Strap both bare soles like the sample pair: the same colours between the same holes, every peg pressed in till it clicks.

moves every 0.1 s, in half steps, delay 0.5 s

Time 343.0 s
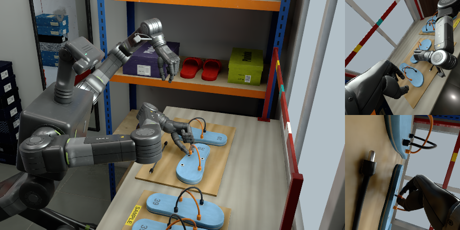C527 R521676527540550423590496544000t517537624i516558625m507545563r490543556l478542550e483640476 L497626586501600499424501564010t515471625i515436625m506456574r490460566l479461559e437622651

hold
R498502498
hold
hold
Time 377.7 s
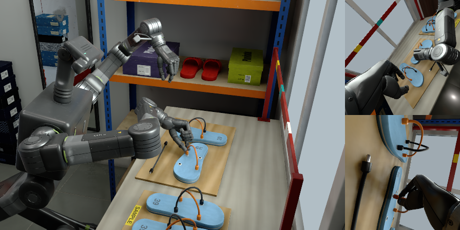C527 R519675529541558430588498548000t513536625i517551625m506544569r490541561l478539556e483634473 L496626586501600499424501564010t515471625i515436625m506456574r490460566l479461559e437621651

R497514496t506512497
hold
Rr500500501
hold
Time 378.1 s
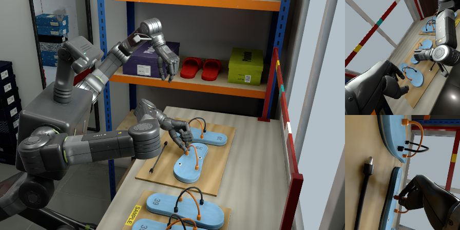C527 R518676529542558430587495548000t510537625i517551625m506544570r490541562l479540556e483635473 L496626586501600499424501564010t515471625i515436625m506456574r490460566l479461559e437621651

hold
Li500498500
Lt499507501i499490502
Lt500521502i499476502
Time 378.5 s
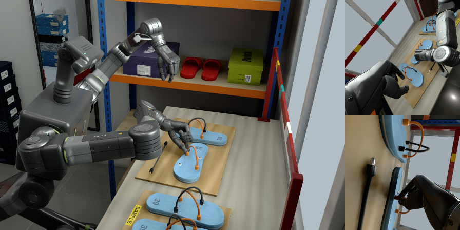C527 R518677529542558431587494548000t510537625i517552626m506544570r490541562l479540556e483636473 L496626586501600499424501564010t515471625i515436625m506456574r490460566l479461559e437621651

Lt500533500i500467499
Lt501532497i501471496
Lt500521496
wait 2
Lt500501500
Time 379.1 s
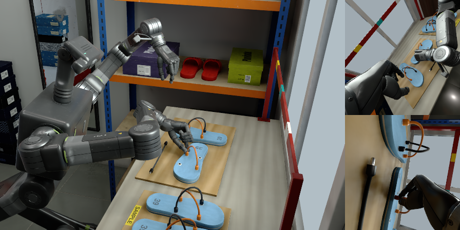C527 R518677529542558431587494548000t510537625i517552626m506544570r490541563l479540556e483636473 L496626586501600499424501564025t515479626i514424628m506456574r490460566l479461559e437621651

hold
hold
hold
hold
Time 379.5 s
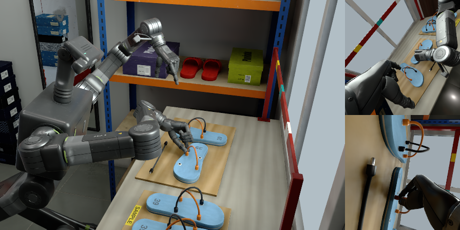C527 R518677529542558431587494548000t510537625i517552626m506544570r490541563l479540556e483636473 L496626586501600499424501564070t515511623i515395624m506456574r490460566l479461559e437621651

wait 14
R495506495 Lt500494502i499506502
R495500495 Lt500488502i499513502
R497500496t506507498i501495498m500500501l500500501 Lt500485500i500516497
Rt505498499i499505500m500500503r500500502l500500502 Li500511495
Rt505493499i498516501m500500504r500499503 Lt500493494i500509488
Rt506493500i498515500r500500502l500500502 Lt500492488i501511485
Rt503494500i499511498r500500501 Lt501490484i502511489
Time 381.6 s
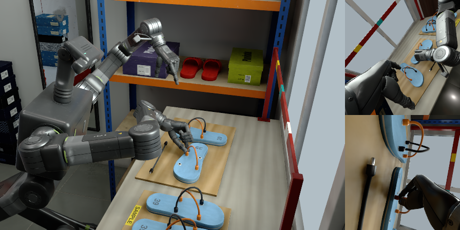C527 R518677529542558431587494548000t510537625i517552626m506544570r490541563l479540556e483636473 L496626586501600499424501564070t515511623i515396624m506456574r490460566l479461559e437621651

Rt501498500i500503499 Lt501490488i502510495
Lt501488494i501510499
Ri500499500 Lt501489498i500505500
R498496498500500502500 Lt501490499i500505500
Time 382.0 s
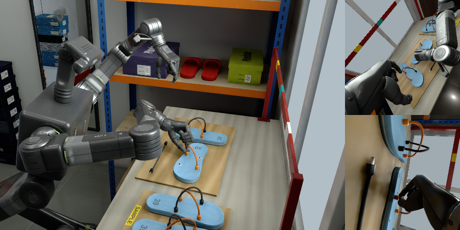C527 R518677529542559431587495548001t513533624i516556627m506544573r490541565l479539558e483635473 L496626586501600499424501564044t515495623i515415619m506456574r490460566l479461559e437621651

R498494500 Lt500502499i501502499m500500499
R496490503 Li500502500m501500500
R491488509 Lt501500500i500501500m500500501
R486482518 Lt500497500m500500501
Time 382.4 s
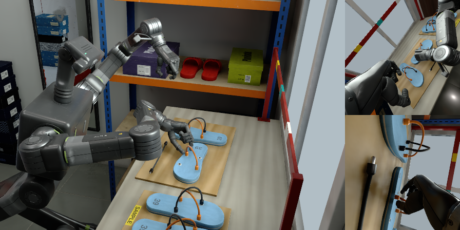C527 R518677529542559431587495548011t515529624i515566625m506544574r490541566l478539559e483636473 L496626586501600499424501564023t516481607i517430608m506456574r490460566l479461559e437621651

R483472524500498502500 L497500496t500496500
R481458522502498502500 L496504487498498502500t499500500i500501500
R480444512505498505500e491458505 L495508473496496503500t500498499i501504498m500500498r500500499l500500499
R483428494511496507500e488434480 L494518453493494505500t501500500i500501500m500500499r500501500l501500500
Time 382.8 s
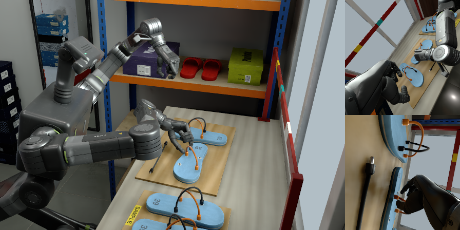C527 R518676529541559430588496548010t516529624i515565625m506544574r490541566l478539559e483635473 L497626586501600499424501564017t517477606i518434607m506457574r490460566l479461559e437621651

R485418476517494510500e484418454 L492526434491492507500t500497499i500502499r500500499
R485420456521492513500e477412427 L490536418489488509500t500498501i499498501m500500501r500500501l500500501
R483428439521492513500e467414407 L489538412487486510500
R478440423522492515500e469444393 L488542408485486510500
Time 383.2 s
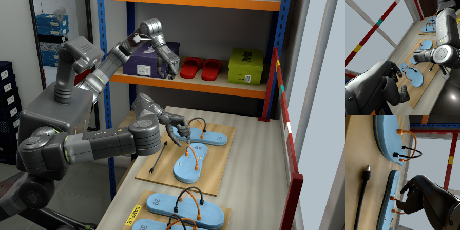C527 R515671534541560431587496549010t516529624i515565625m506544574r490541566l478539559e482633477 L496626585501600499423501564014t517474606i517434608m506457575r490460566l479461559e437621651

R473456414522494517500e475482382 L489542408485486510500
R474462406520494515500 L490538406483486508500
R472468402520492515500 L488542406483486510500
R472468402520492517500 L488540408483488508500
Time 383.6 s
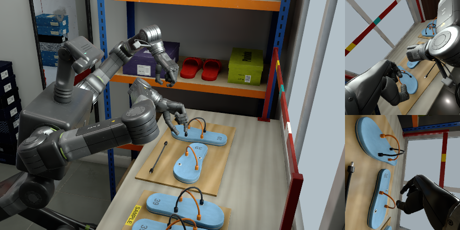C527 R512656530540569439585497552010t516529624i515565625m506544574r490541566l478539559e479617468 L495632573496600493420501559010t517472606i518436607m506457574r490460566l479461559e440619649

R472468402520494517500 L489540410483488508500e541480461
R472468402518494516500 L487542410483486508500
R472468400518492516500 L487542410483486508500
R472468400520492517500e425532404 L489548414483486508500
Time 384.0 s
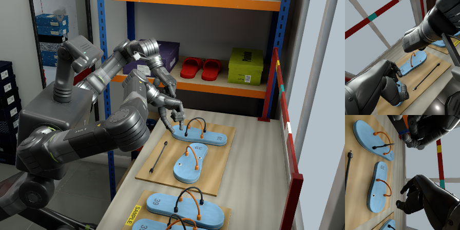C527 R507646514535581453583497556010t515529624i515565625m506544574r490541566l478539559e473610444 L493641553490598481414501551011t517471607i517434608m506457574r490460566l479461560e447616644

R472470400520494517500 L491556426483486506500
R474468402518494516500 L491568440481486506500
R474468404518492518500 L492580453481486506500
R474470406518492518500 L496580465483486504500e546546472
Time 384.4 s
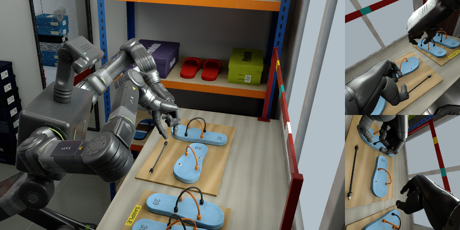C527 R501640494527590467580498560010t515529624i515565625m506544574r490541566l478539559e463616419 L491650534486594469410501543011t517471607i517434608m506457574r490460566l479461560e456612636

R474470406518494518500 L497572473485488504500
R475472412516494516500 L496552481488492502500
R479474425514494516500 L497534490492494501500
R485480446509496511500 L499516496
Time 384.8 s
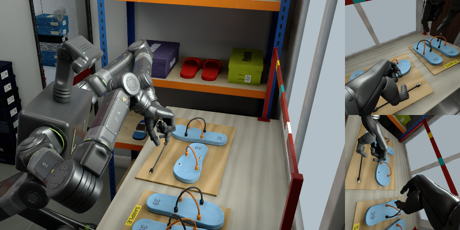C527 R495634474518597481577498564010t515529624i515565625m506544574r490541566l478539559e447624401 L489662517485589456406501534011t517471607i517434608m506457574r490460566l479461560e466612626

R488486466505498509500
R494492485
hold
hold
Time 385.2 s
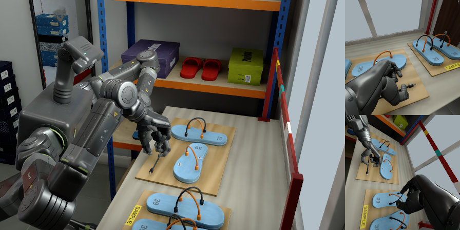C527 R490629455506600495573499568010t515529624i515565625m506544574r490541566l478539559e434630392 L488676510486583446404501526011t517471607i517434608m506457574r490460566l479461560e475622621

hold
R498498502
R498498504 L499498504
R497498506 L499498506
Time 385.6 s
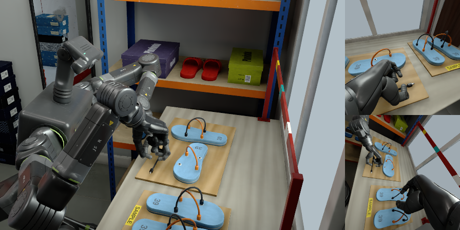C527 R488626446500600500572500570010t515529624i515565625m506544574r490541566l478539559e431631391 L488679509487582445403501525011t517471607i517434608m506457574r490460566l479461560e476625620

hold
hold
hold
L497506496
L491514489
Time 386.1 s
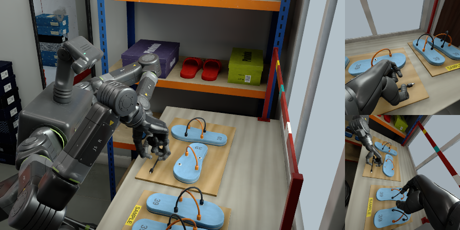C527 R488626446500600500572500570010t515529624i515565625m506544574r490541566l478539559e431631391 L489679510487583445403501525011t517471607i517434608m506457574r490460566l479461560e476625620

L488524480
L487530474e525520465
L489532478e522522471
L491526489e514522484
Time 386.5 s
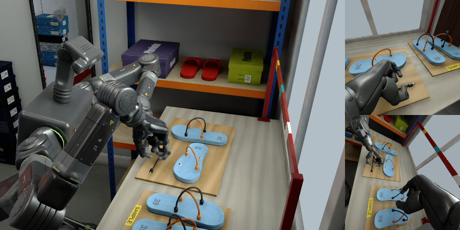C527 R488626447500600500572500570010t515529624i515565625m506544574r490541566l478539559e431631391 L489679510487583445403501525011t517471607i517434608m506457574r490460566l479461560e476625620

L496518498e507518493
L498512502e504510501
hold
L498502502
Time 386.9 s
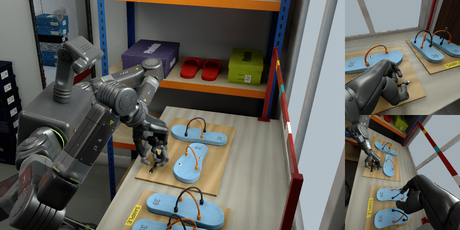C527 R488626446500600500572500570010t515529624i515565625m506544574r490541566l478539559e431631391 L487684505487583445403501525011t517471607i517434608m506457574r490460566l479461560e479628616

hold
Lt500497500i500503500
Lt500495500i500505500
Li501505500
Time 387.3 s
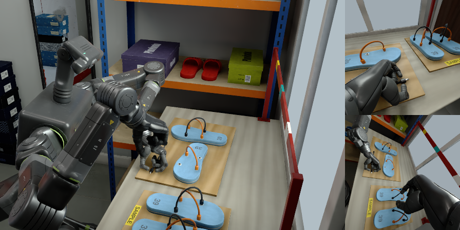C527 R488626447500600500572500570010t515529624i515565625m506544574r490541566l478539559e431631391 L486688504487582445403501525011t517471607i517434608m506457574r490460566l479461560e481632613

Li501505500
Li501505500
Lt500499500i500505500
Lt500501499i500502499
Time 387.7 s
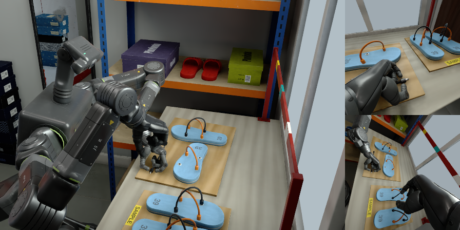C527 R488626446500600500572500570010t515529624i515565625m506544574r490541566l478539559e431631391 L486688504487583445403501525009t517470607i518436608m506457574r490460566l479461560e481632613

Lt500498498i500504498m500500499r500500499l500500499
Lt500494497i501506496m500500497r500500497l501500497
Lt501493497i502507496m500500497
Li501506497m500500497r500500497l501499497
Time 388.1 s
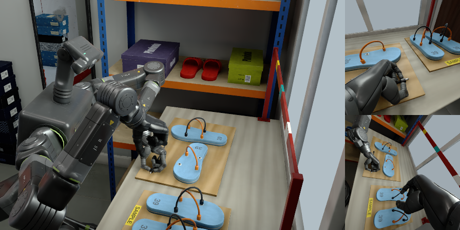C527 R488626446500600500572500570010t515529624i515565625m506544574r490541566l478539559e431631391 L486688504487583445403501525003t518467607i519442608m506457574r490460566l479461560e481632613

Lm500500497r500500497
Lm500500497r500500497l500500498
Lm500500497r500500497l500500498
hold
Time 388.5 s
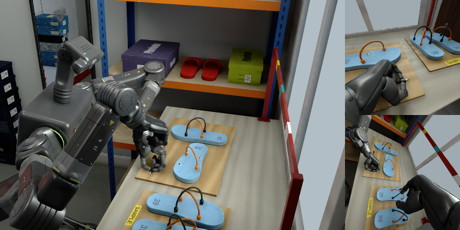C527 R488626446500600500572500570010t515529624i515565625m506544574r490541566l478539559e431631391 L486688504487583445403501525001t517466606i519443607m506457572r490460564l479461558e481632613

Li501507497m500500497r500499497l500499498
L498496502t501492497i502509496m500500497l500499498
L498490502t501491496i502509495r500499498l500499498
L500482502502504498500t501493497i502508496m500499498r500499498l500499498
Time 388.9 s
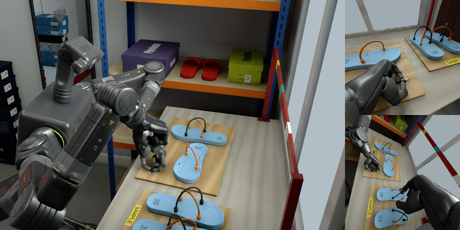C527 R488626447500600500572500570010t515529624i515565625m506544574r490541566l478539559e431631391 L486688504487583445403501525001t518466606i519443608m506457568r490460561l479460555e481632613

L502474502506506497500t500495498i500505497
L506470503513508496500t500496499i500504498m500499499r500499499
L508470503521512495500t500496498r499499500
Re500500498 L510472501527516491500e489428474
L510474503530520488500t501496498e486428466
